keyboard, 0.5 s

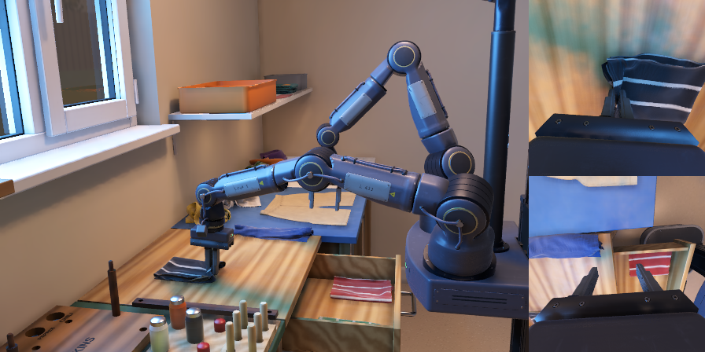R 171 470 1572, -5 100 2, 97 5 -25, 70. L -166 578 1352, -5 100 2, -95 -6 29, 7. Base. Camera 1353, -1 23 97, 100 4 0

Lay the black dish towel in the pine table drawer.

L> d42 r13 w6 q1 l2 x3
